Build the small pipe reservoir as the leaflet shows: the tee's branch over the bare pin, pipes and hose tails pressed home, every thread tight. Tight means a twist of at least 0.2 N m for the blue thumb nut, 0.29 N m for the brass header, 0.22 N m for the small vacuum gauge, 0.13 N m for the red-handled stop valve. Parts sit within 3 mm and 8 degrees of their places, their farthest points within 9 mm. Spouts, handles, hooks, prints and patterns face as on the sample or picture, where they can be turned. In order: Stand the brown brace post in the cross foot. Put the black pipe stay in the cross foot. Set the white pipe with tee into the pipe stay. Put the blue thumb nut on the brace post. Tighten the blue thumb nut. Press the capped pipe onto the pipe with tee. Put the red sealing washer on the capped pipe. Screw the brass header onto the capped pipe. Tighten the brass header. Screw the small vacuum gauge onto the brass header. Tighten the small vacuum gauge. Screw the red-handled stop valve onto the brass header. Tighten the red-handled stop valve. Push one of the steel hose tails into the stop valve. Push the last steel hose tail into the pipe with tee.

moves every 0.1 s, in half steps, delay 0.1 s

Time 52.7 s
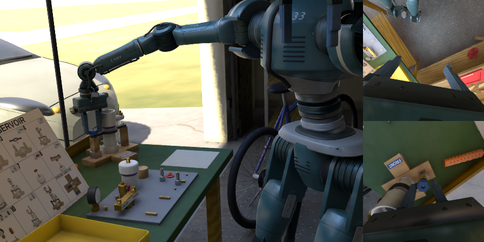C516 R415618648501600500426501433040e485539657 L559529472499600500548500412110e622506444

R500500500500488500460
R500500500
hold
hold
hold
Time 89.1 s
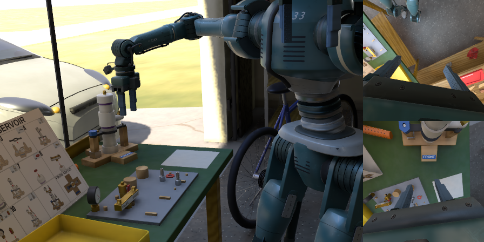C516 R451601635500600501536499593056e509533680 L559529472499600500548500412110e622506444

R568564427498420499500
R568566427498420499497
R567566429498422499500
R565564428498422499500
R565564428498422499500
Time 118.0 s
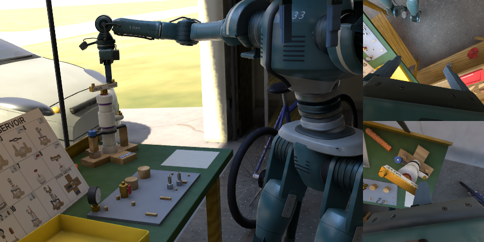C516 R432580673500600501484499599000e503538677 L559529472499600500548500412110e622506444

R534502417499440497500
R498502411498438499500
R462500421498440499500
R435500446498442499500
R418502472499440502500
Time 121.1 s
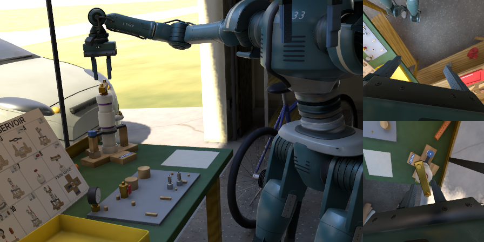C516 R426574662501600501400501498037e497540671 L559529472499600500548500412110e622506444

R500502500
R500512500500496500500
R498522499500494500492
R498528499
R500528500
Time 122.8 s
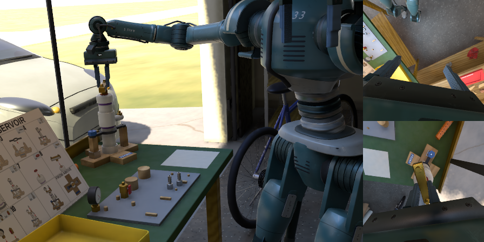C516 R426581662501600501400501496021e498541672 L559529472499600500548500412110e622506444

R500522500499548497500
R500522500499566497500
R500522500499572497500
R500522500499564497500
R500522500498548499500
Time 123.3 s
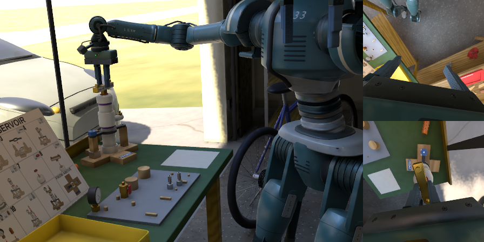C516 R426581662500600501410500544021e498541672 L559529471499600500548501412110e622506444

R500522500498536499500
R500522500499528497500
R498522499499516497500
hold
hold
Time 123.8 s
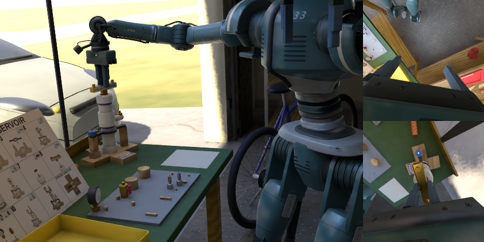C516 R426581662500600501424499565021e498542672 L559529471499600500548501412110e622506444

R500522500499524497500
R500522500498546499500
R500522500498548499500
R497522501499538497500
R497522501499522497500
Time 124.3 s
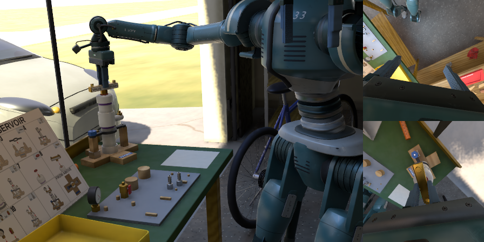C516 R426581662500600501444499583021e499542672 L559529471499600500548500412110e622506444

hold
hold
R499522502498526499500
R499522502498548499500
R497522501499548497500
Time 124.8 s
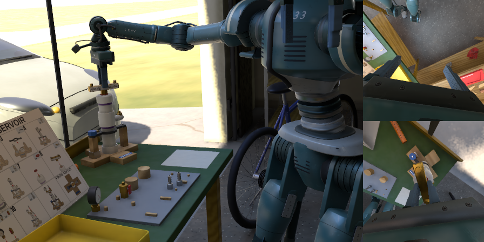C516 R426581662500600501460499592021e499542672 L559529471499600500548501412110e622506444

R497522501499538497500
R499522502498522499500
hold
R499520502499506497500
hold
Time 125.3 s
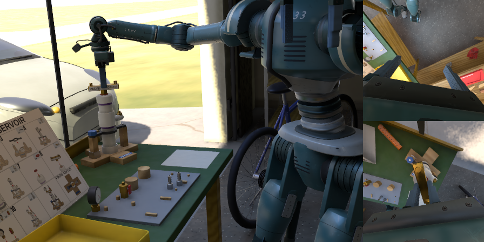C516 R426581662500600501480499598021e499542672 L559529471499600500548501412110e622506444

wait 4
R499526502
R500532500499500497500
R498532499499482497500
R498532499499464497500
R498532499499454497500
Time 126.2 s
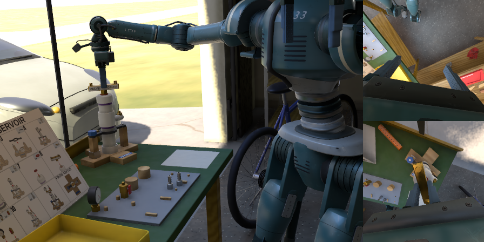C516 R426581662500600501477499597021e499542672 L559529471499600500548501412110e622506444

R498532499499456497500
R498532499499466497500
R498532499499474497500
R498532499502484497500
hold
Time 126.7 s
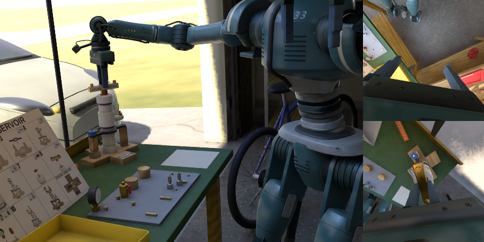C516 R426581662500600500447500585021e499542672 L559529471499600500548501412110e622506444

hold
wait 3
R500522500
R500510500
R500504500
R500500500499498497510
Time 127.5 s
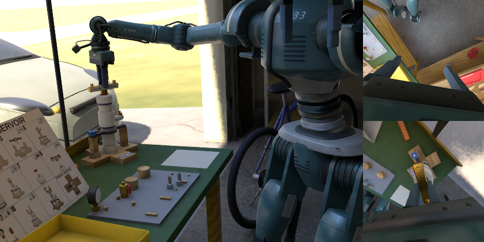C516 R426581662500600500445500584021e499542672 L559529472499600500548500412110e622506444

R500498500501500498508
R500498500501500498500
hold
R500498500
R500480500
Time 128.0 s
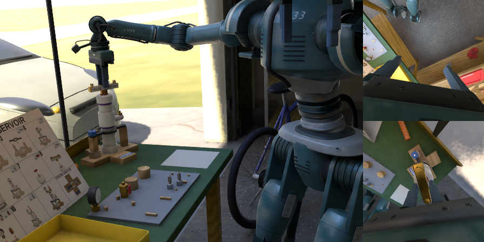C516 R426581662501600501445500583029e498542672 L559529472499600500548500412110e622506444

R500462500
R503466495
R509486487500500500471
R520500468
R531506456
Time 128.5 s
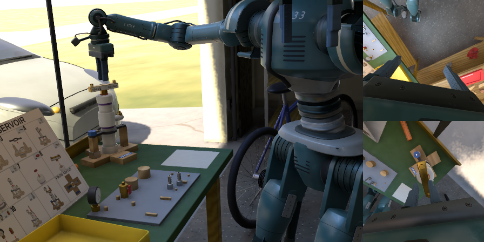C516 R427575660501600501445500583020e498541671 L559529472499600500548500412110e622506444

R529514462
R520522477
R510528492
R507528500
R503518502
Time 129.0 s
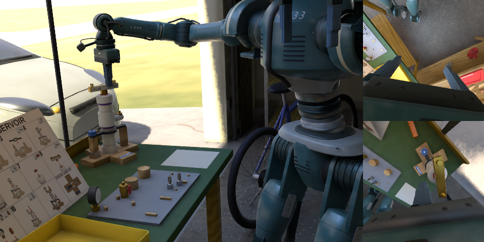C516 R433579653500600501445499583000e502539675 L559529472499600500548500412110e622506444

hold
R500502500
hold
R502500501
R511500512
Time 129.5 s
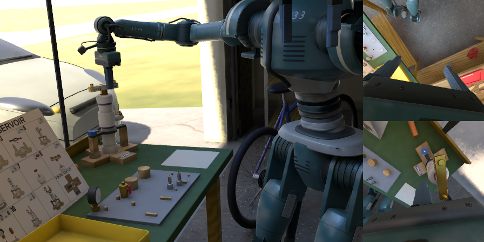C516 R433581654501600501445500583000e503539676 L559529472499600500548500412110e622506444

R522500526
R524500541
R516500553498498499500
R496500566
R472500574500498500500
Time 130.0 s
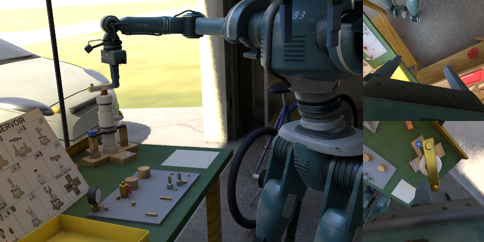C516 R437581663501600500444500583000e509532681 L559529472499600500548500412110e622506444

R443500563
R426500538502498501500
R416502501
R419500470
R439498440
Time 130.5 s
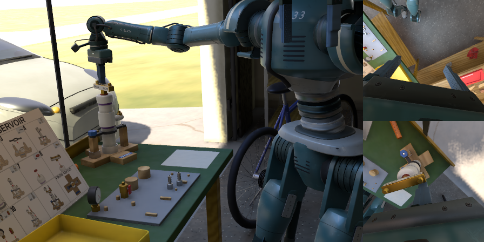C516 R421581673501600499443501582000e496542669 L559529472499600500548500412110e622506444

R462496421502498501500
R495496414
R527498420
R557500441500498500500
R576500466
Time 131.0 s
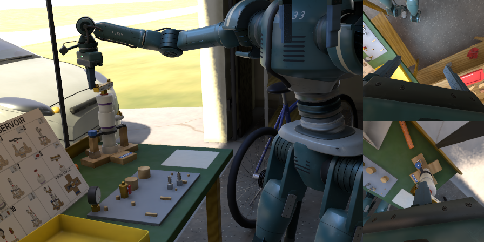C516 R419581653501600501442500581000e489545661 L559529472499600500548500412110e622506444

R584500499
R582500528498498499500
R561498558
R535498575
R501498584
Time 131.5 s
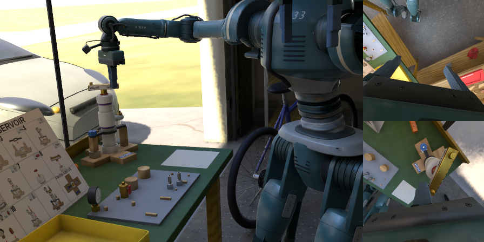C516 R437581659500600501441499580000e506536679 L559529472499600500548500412110e622506444

R467498581500498500500
R439500563
R423502536
R416502498
R422498467503498499500
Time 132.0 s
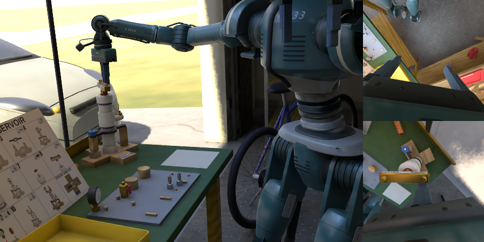C516 R425581674501600499440501580000e499542673 L559529472499600500548500412110e622506444

R443496437
R465496421503498502500
R499498416
R531498422
R560500443498498499500
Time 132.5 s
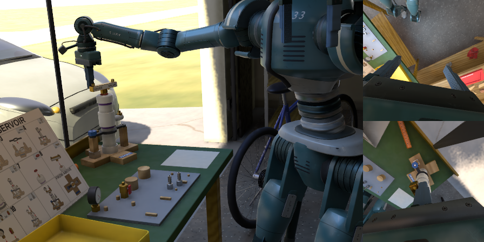C516 R416580657501600501439500579000e487545658 L559529472499600500548500412110e622506444

R577500468
R583500503
R579498532498498499500
R557498560
R532498577
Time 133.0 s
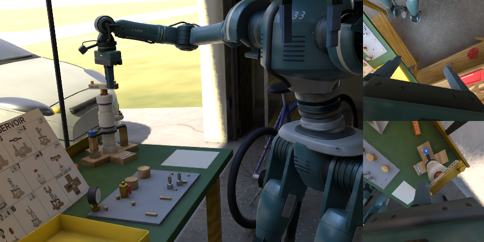C516 R435580655501600501437500578000e503542675 L559529472499600500548500412110e622506444

R496498585500500500500
R464496582502498501500
R442498558
R431502534
R426502500
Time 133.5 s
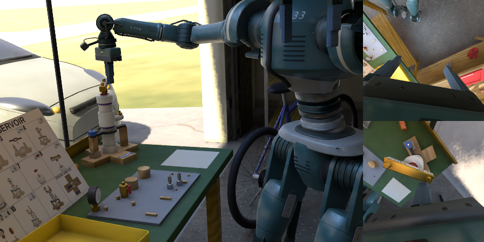C516 R429580673501600500437501577000e504541676 L559529472499600500548500412110e622506444

R423500472502498501500
R437496450
R461496442
R483498452
R498498463502498501500
